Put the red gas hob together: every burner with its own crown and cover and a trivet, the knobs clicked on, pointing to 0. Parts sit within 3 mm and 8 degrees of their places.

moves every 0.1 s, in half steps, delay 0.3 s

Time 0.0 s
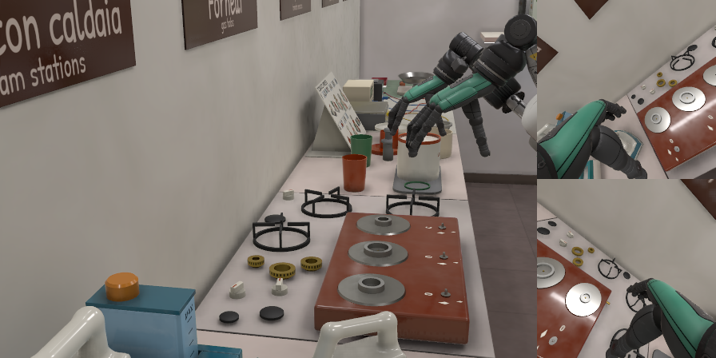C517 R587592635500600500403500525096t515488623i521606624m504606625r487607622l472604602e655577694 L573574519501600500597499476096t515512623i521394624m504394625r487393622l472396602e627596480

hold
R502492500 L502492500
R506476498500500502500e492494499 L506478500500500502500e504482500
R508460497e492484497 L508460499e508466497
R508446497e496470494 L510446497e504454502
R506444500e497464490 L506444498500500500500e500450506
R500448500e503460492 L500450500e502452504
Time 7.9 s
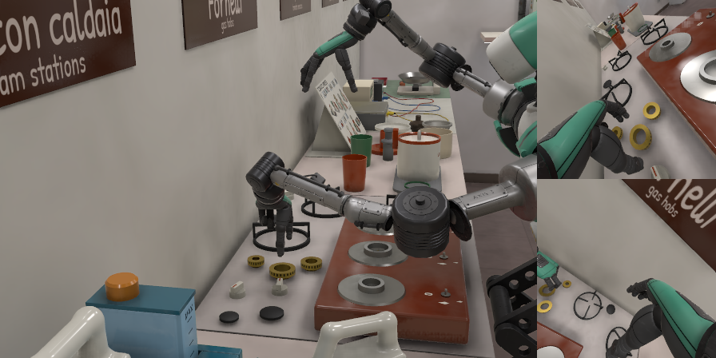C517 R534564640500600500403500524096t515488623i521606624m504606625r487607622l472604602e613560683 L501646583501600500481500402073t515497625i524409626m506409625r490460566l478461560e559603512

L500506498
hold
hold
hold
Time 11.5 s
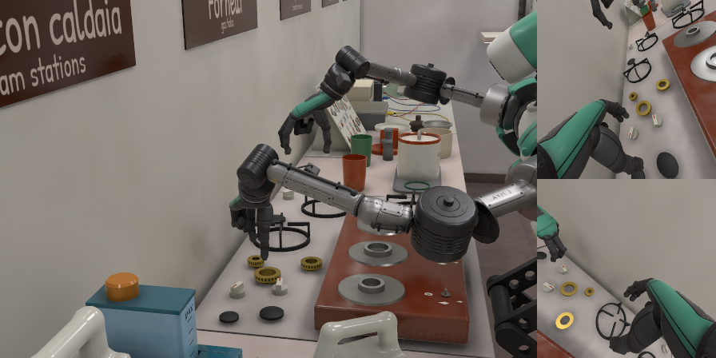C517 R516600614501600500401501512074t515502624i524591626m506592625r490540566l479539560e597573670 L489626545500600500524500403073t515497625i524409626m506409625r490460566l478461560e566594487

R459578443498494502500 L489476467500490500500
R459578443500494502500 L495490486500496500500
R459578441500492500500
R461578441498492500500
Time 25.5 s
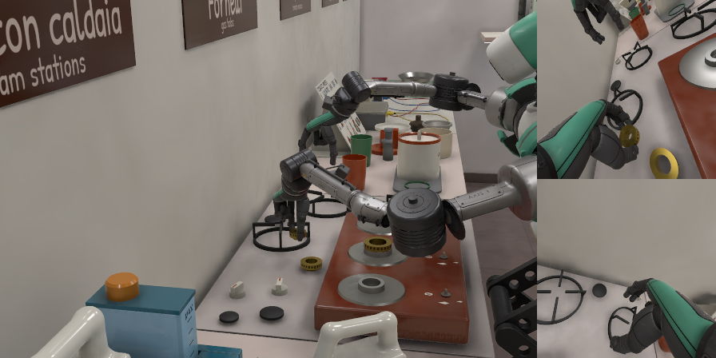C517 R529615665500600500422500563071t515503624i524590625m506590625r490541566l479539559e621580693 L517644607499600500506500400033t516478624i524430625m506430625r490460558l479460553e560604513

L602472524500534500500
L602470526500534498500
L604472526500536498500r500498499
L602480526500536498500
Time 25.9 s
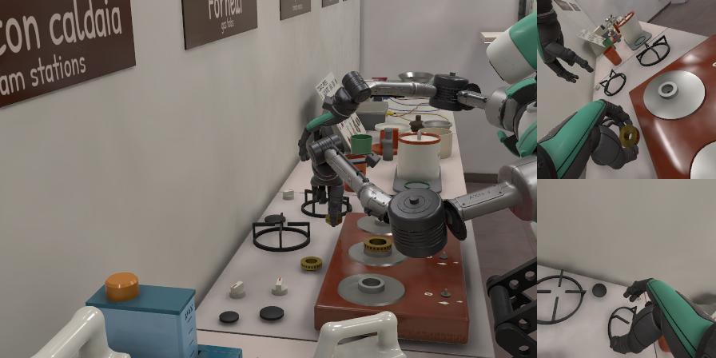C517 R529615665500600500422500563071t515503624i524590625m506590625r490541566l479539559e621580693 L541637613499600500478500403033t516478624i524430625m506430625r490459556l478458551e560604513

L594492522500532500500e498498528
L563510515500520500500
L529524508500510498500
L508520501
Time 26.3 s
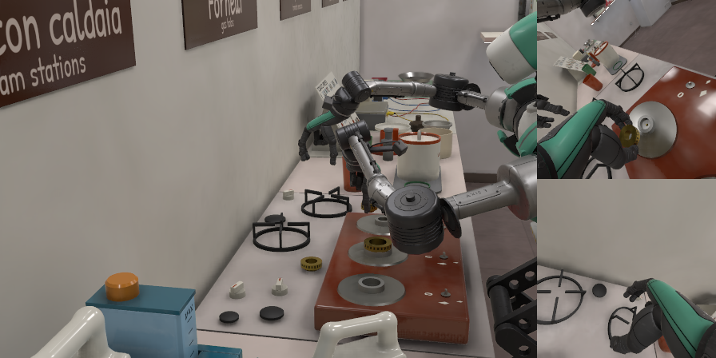C517 R529615665500600500422500563071t515503624i524590625m506590625r490541566l479539559e621580693 L560634618499600500456500410033t516478624i524430625m506430625r490457556l478458551e559604518

L502508500
hold
hold
hold
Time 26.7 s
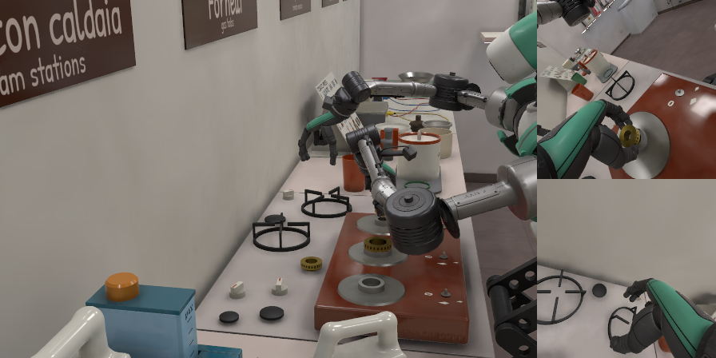C517 R529615665500600500422500563071t515503624i524590625m506590625r490541566l479539559e621580693 L564637619500600500452500412033t516478624i524430625m506430625r490457556l478458551e560606519

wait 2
L500502500
L502508502
L502514502
L502518500
L500518500
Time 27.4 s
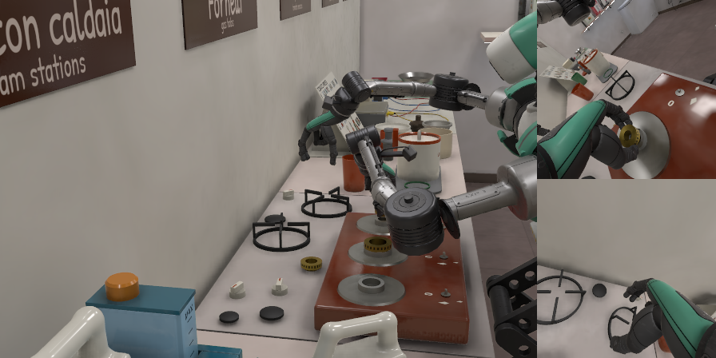C517 R529615665500600500422500563071t515503624i524590625m506590625r490541566l479539559e621580693 L564638620500600500452500412033t516478624i524430625m506430625r490457556l478458551e560606519

L500514500
L500510500
hold
hold
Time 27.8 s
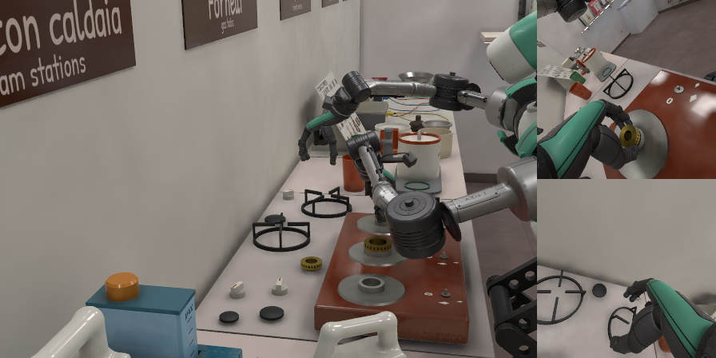C517 R529615665500600500422500563071t515503624i524590625m506590625r490541566l479539559e621580693 L564642620500600500452500412033t516478624i524431625m506430625r490457556l478458551e560608519

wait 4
L500502500t500491499i499504499m500504499
L500500500t500499500i500501500m500501500
Lt500501500i500499500m500499500
L500496498t500501500i500498500m500498500
L500480498t500502500i500497500m500497500
L494466496t500502500i500497500m500497500
L465466491t500508500i500491500m500491500r500501504l500501503
L432478481t500513500i500487500m500487500
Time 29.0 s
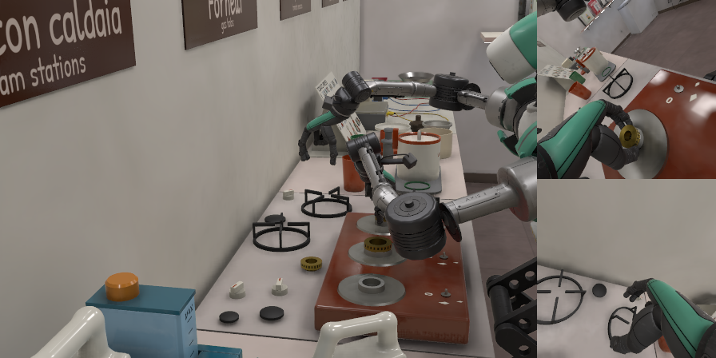C517 R529615665500600500422500563071t515503624i524590625m506590625r490541566l479539559e621580693 L564640619500600500452500412037t516480624i524428625m506428625r490457556l478458551e560608519

L408496473t500510500r500502507l501502506
L399512468r500500504l500501503
L401520464r500499503l500500503e498492494
L404524458i500499500r500500502l500500502
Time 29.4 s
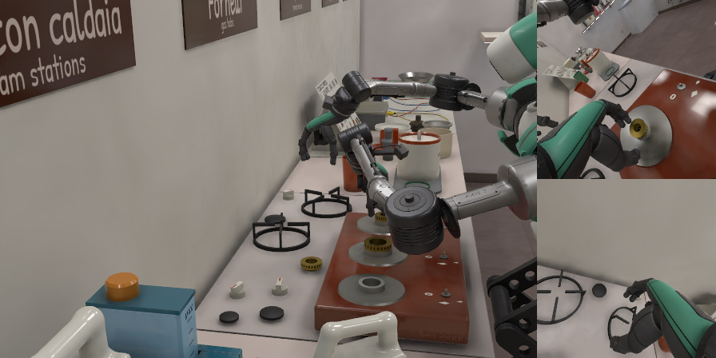C517 R529615665500600500422500563071t515503624i524590625m506590625r490541566l479539559e621580693 L551636616500600500452500412060t516491624i524416625m507416625r490458560l478460554e559605518

L407526447t499500500
L415528439
L431534435r500500502l500500501
L447542440r500500502
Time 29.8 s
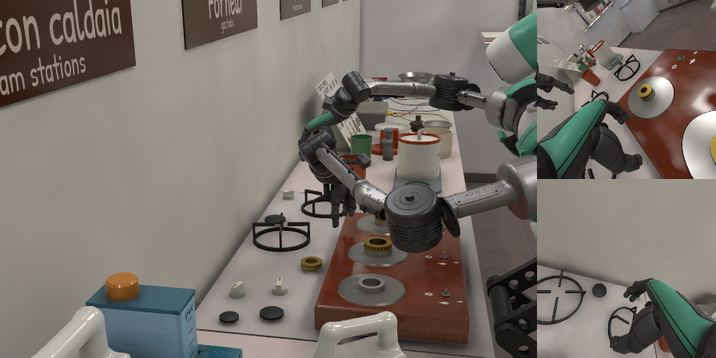C517 R529615665500600500422500563071t515503624i524590625m506590625r490541566l479539559e621580693 L533640608501600500452501412063t516493624i524414625m507414625r490458563l478460557e559604517

L471544460r500501501
L489540485r500501501
L498524498l501501501
L500508500
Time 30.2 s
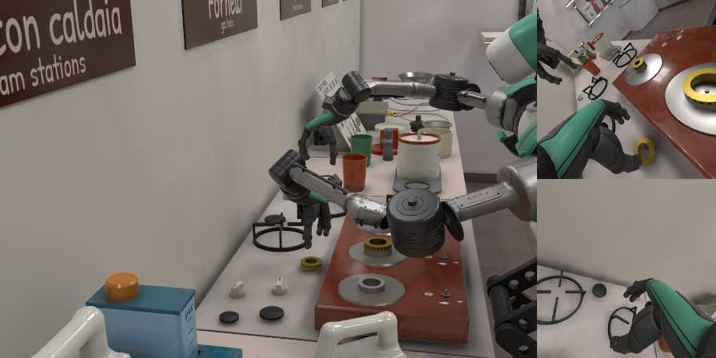C517 R529615665500600500422500563071t515503624i524590625m506590625r490541566l479539559e621580693 L519649594501600500452501412063t515493624i524414625m506414625r490459566l478460559e560607514

hold
hold
hold
hold
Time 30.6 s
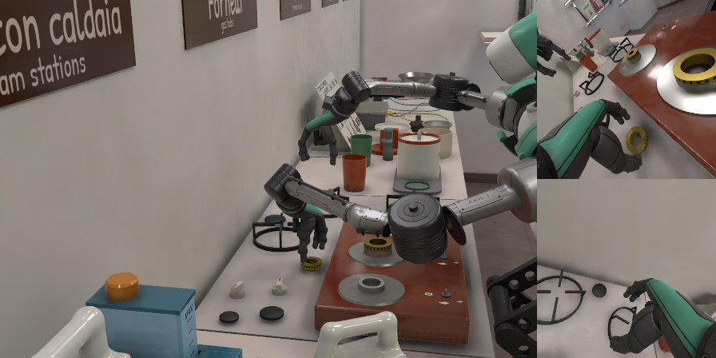C517 R529615665500600500422500563071t515503624i524590625m506590625r490541566l479539559e621580693 L518652594500600500452500412063t515493624i524414625m506414625r490460566l479461560e560608514

hold
L502504500
L500512500
L500524500
L500530500500500502500e502504500
L500524500
L500514498
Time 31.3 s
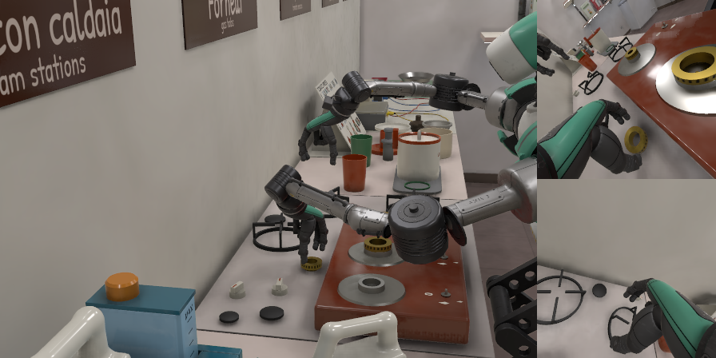C517 R529615665500600500422500563071t515503624i524590625m506590625r490541566l479539559e621580693 L518654593500600500452500412063t515493624i524414625m506414625r490460566l479461560e561609515

L502508500
L500502500
hold
hold
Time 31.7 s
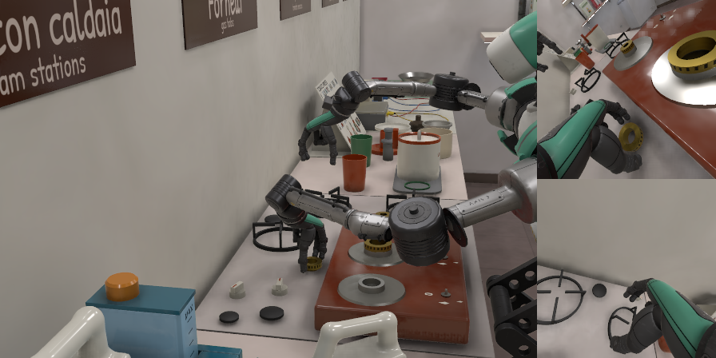C517 R529615665500600500422500563071t515503624i524590625m506590625r490541566l479539559e621579693 L518659593499600500452500412063t515493624i524414625m507414625r490460566l479461560e561609514

Lt500497500i500503500m500503500
Lt500495500i500505500m500505500
Lt500495500m500505500
Lt500495500i500505500m500505500
Lt500496500i500505500m500505500
Lt500496500i500505500m500505500
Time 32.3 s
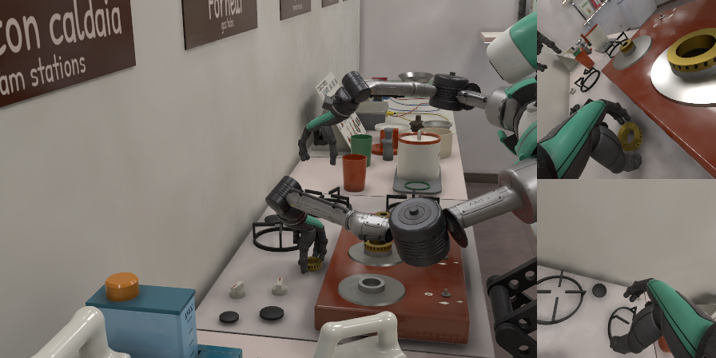C517 R529615665500600500422500563071t515503624i524590625m506590625r490541566l479539559e621579693 L518659593499600500452500412055t515489624i524418625m506418625r490460566l479461560e561609515

Lt500496500i500505500m500505500
Lt500496500i500505500m500505500
Lt500501500i500505500m500501500
Lt501494499i499502499m500503499r500500499
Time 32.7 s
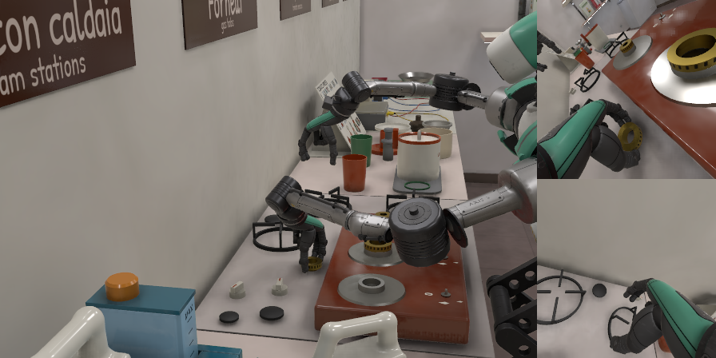C517 R529615665500600500422500563071t515503624i524590625m506590625r490541566l479539559e621579693 L518659593499600500452500412047t515485624i524423625m506423625r490460566l479461560e561609515

Lt501487498i499504499m500505498r500500497l500500498
Lt502480497i499506499m500508498l501500497
L500496500t501482497i499508499r500500497
L502480498t501482497i499509499m500509498r500500497l501499497
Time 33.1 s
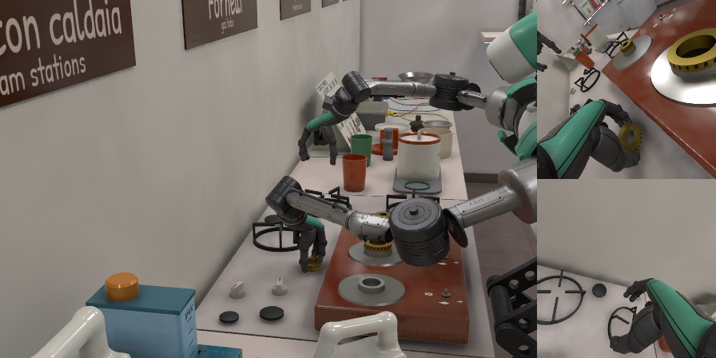C517 R529615665500600500422500563071t515503624i524590625m506590625r490541566l479539559e621579693 L518659593499600500452500412044t515484624i524425625m506425625r490460565l479461559e561609515

L504458496i499510498r500500497
L507432481500496500500r500500497l500500498
L515416463500490500500r500500497l500500498
L527428434500484500500
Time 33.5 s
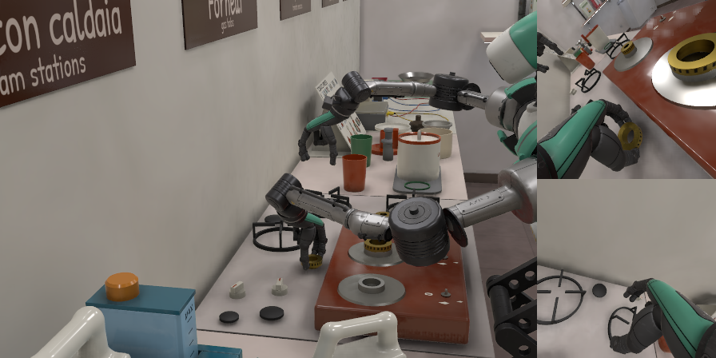C517 R529615665500600500422500563071t515503624i524590625m506590625r490541566l479539559e621579693 L519655593499600500452500412043t515483624i524425625m506425625r490460561l479460555e561608513

L535450413500478498500r500499497l500499498e529486389
L540470400500476498500
L542478398500474498500
L542480398500474498500r499499499l500499499
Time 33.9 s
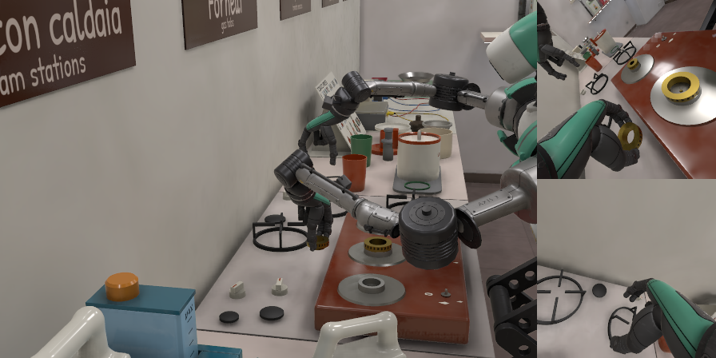C517 R529615665500600500422500563071t515503624i524590625m506590625r490541566l479539559e621580693 L524640580499600500463500407043t515483624i524426625m507425625r491460559l479460553e564604496

L542478396500474498500
L544480396500474498500
L544482398500476498500r500499499l500499499
L542488400498476498500
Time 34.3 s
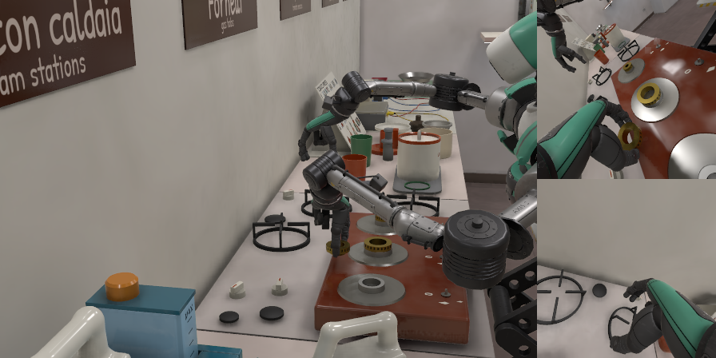C517 R529615665500600500422500563071t515503624i524590625m506590625r490541566l479539559e621580693 L534635556499600500484500401043t515483624i524426625m507425625r490459557l478459552e578601472

L537498409498478498500
L523516440500486500500
L510530473500494500500
L502524494
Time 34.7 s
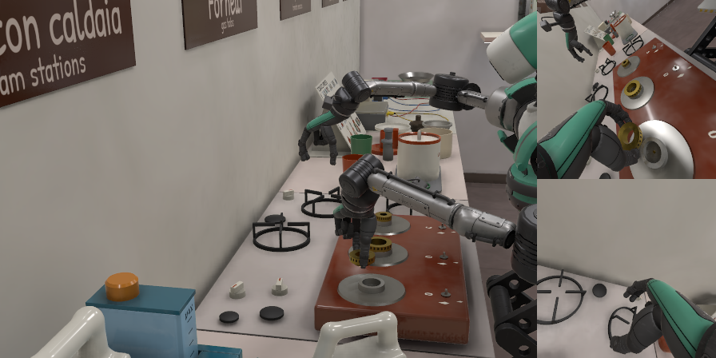C517 R529615665500600500422500563071t515503624i524590625m506590625r490541566l479539559e621580693 L542633538500600500500500400043t515483624i524426625m507425625r490458556l478458551e598590456

hold
L500500500
hold
hold
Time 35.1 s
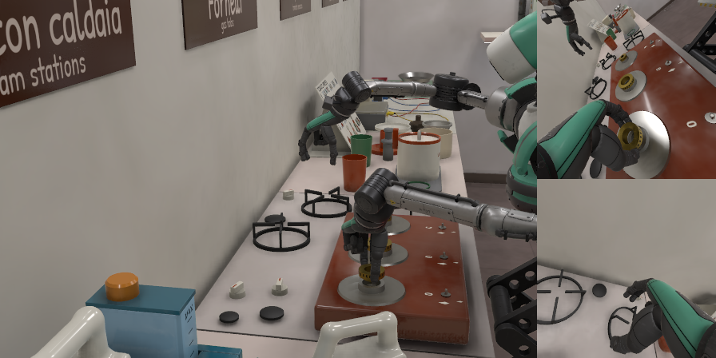C517 R529615665500600500422500563071t515503624i524590625m506590625r490541566l479539559e621580693 L544637534500600500502500400043t515483624i524426625m507425625r490458556l478458551e602587454

hold
hold
L502504502
L502508504
L502510502
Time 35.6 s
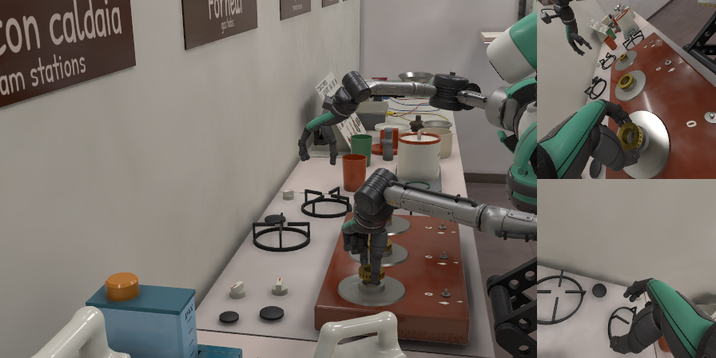C517 R529615665500600500422500563071t515503624i524590625m506590625r490541566l479539559e621580693 L544637534500600500502500400043t515483624i524426625m507425625r490458556l478458551e602587454

L502512500
L502516500
L500514500
L502510500
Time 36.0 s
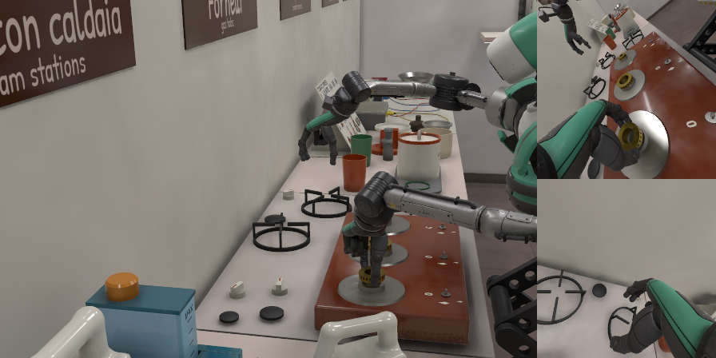C517 R529615665500600500422500563071t515503624i524590625m506590625r490541566l479539559e621579693 L544640535500600500502500400043t515483624i524426625m507425625r490458556l478458551e602588454

hold
hold
hold
hold
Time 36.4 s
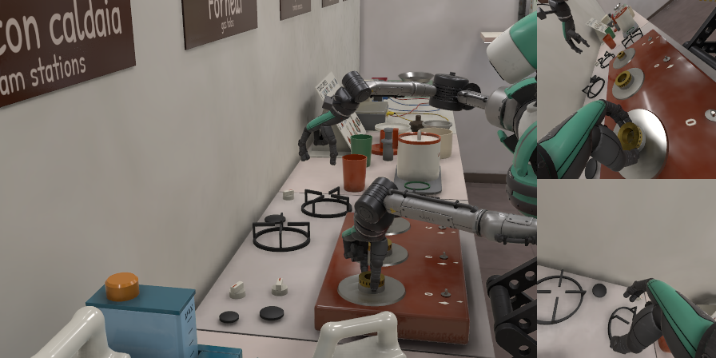C517 R529615665500600500422500563071t515503624i524590625m506590625r490541566l479539559e621579693 L544641535499600500502500400044t515484624i524425625m507425625r490458556l478458551e602588454

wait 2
Lt501491499i499504500m500505499
L500500500t500501500i500501500m500501500
Li500499500m500499500
L500496500t500501500i500498500m500498500
L500484498t500501500i500497500m500497500
L494472500t500502500i500497500m500497500
L468472505500498500500t500507500i500492500m500491500r500500503l501502502
L436482507i500491500r500501504l500501503
L414500507r500502508l501502506e441536535
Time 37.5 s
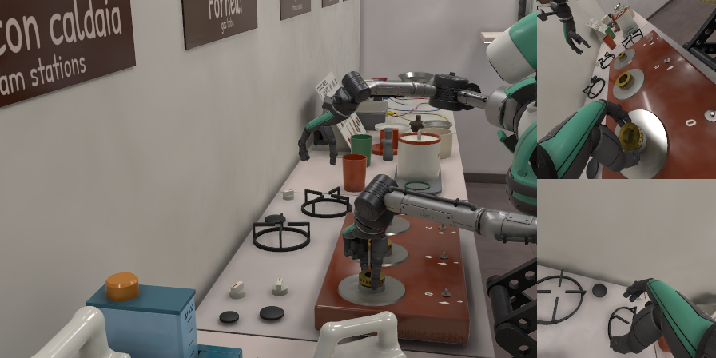C517 R529615665500600500422500563071t515503624i524590625m506590625r490541566l479539559e621580693 L543638535499600500502500400050t514487624i524422625m507421626r490458556l478458551e602588454

L406514510l500501504e433534546
L404520510500500500500t501501500
L406524510r500500502l500500502
L406528510r500500502
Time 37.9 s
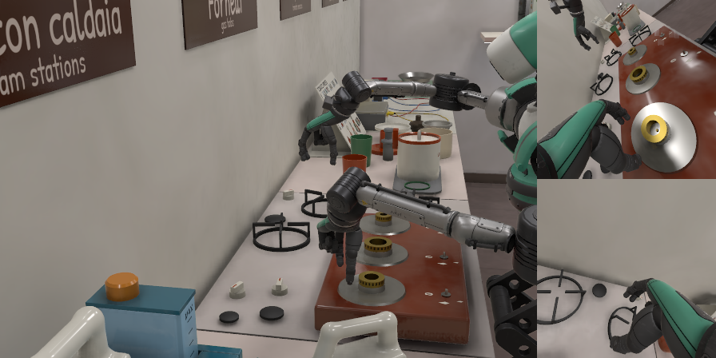C517 R529615665500600500422500563071t515503624i524590625m506590625r490541566l479539559e621579693 L524638536500600500503500400063t514493624i524414625m507414626r490460564l478460557e590595461

L408530509
L412538509l500500501
L422544508500500502500
L452542504
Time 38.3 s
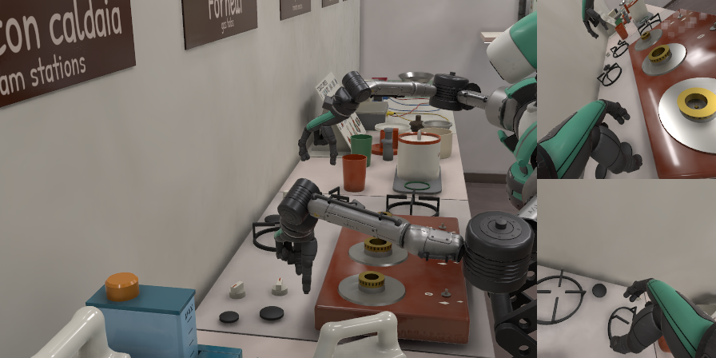C517 R529615665500600500422500563071t515503624i524590625m506590625r490541566l479539559e621579693 L507643538501600500503500400064t515493624i524414625m507414626r490460566l478460558e576602475

L480534502l501501501
L496520498
hold
hold
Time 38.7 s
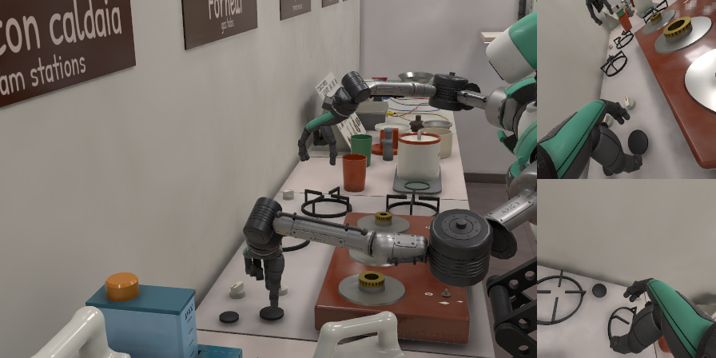C517 R529615665500600500422500563071t515503624i524590625m506590625r490541566l479539559e621579693 L496652539501600500502500400064t515493624i524414625m507414626r490460566l478461559e570605485

L500500500
hold
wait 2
L500506500
L498514500
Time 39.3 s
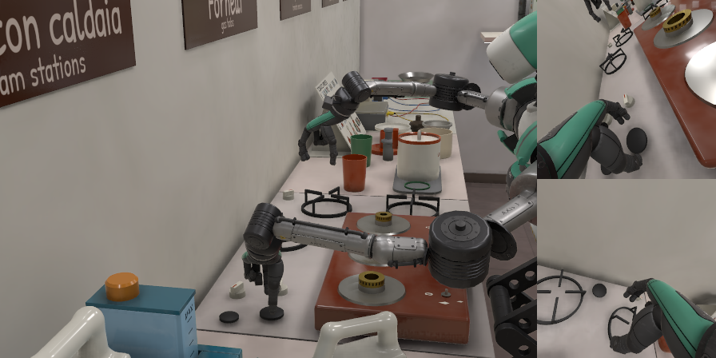C517 R529615665500600500422500563071t515503624i524590625m506590625r490541566l479539559e621579693 L495653539500600500503500400064t515493624i524414625m507414626r490460566l479461559e570605485

L498524500e498502504
L498532500e498504504
L500528500
L502520500
L500508500
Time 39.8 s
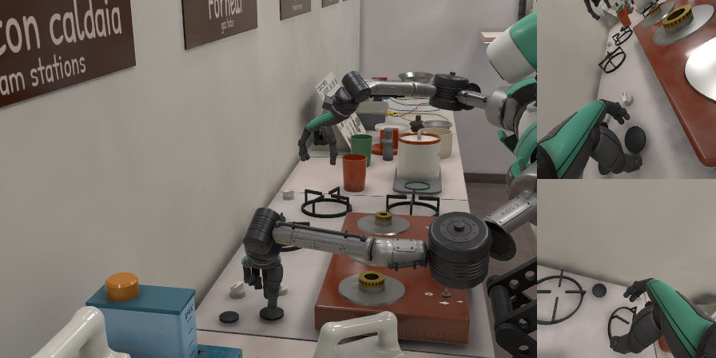C517 R529615665500600500422500563071t515503624i524590625m506590625r490541566l479539559e621579693 L495657539500600500503500400064t515493624i524414625m507414626r490460566l479461559e569606486

hold
L500504500500500498500
Lt500499500m500499500
hold
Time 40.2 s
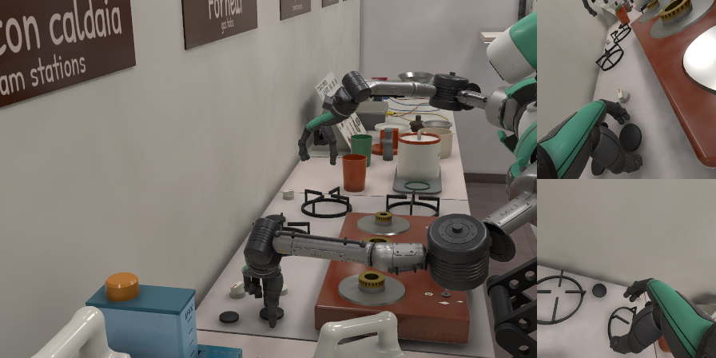C517 R529615665500600500422500563071t515503624i524590625m506590625r490541566l479539559e621579693 L495660539500600500503500400064t515493624i524414625m507414625r490460566l479461559e570607486

Lt500496500i499503500m500503500
Lt500494500i499505500m500505500
Li500505500
Li500505500m500505500
Lt500494500i500505500m500505500
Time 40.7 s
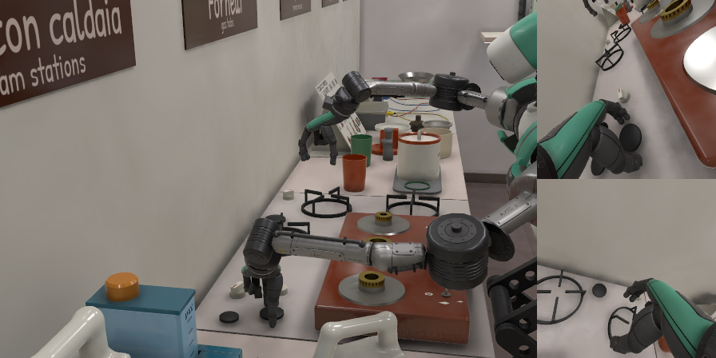C517 R529615665500600500422500563071t515503624i524590625m506590625r490541566l479539559e621580693 L495660539500600500503500400063t515493624i524415625m507415625r490460566l479461559e569607487

Li500505500m500505500
Li500505500m500505500
Lt500495500i500505500m500505500
Lt500495500i500505500m500505500
